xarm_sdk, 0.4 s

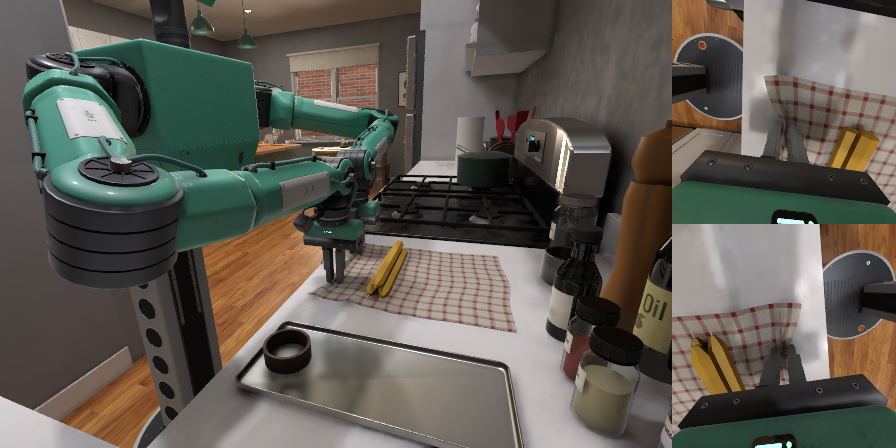R 453 -59 14, 0 2 -100, -100 -2 0, 11. L 443 98 13, 0 1 -100, 100 2 0, 10. Base. Camera 704 -613 320, -38 87 -30, 92 39 -4
right.set_servo_cartesian([453.3, -58.8, 13.5, 179.9, 0.9, -88.8])
right.set_gripper_position(88)
left.set_servo_cartesian([443.5, 98.4, 13.4, 179.9, -0.3, 91.2])
left.set_gripper_position(80)
base.move(0.0, 0.0, 0.0)

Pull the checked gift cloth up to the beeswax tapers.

right.set_servo_cartesian([458.6, -59.1, 10.8, 180.2, 0.9, -88.7])
right.set_gripper_position(16)
left.set_servo_cartesian([448.5, 98.7, 11.6, 179.8, -0.6, 91.1])
left.set_gripper_position(19)
base.move(-0.1, 0.2, 0.0)
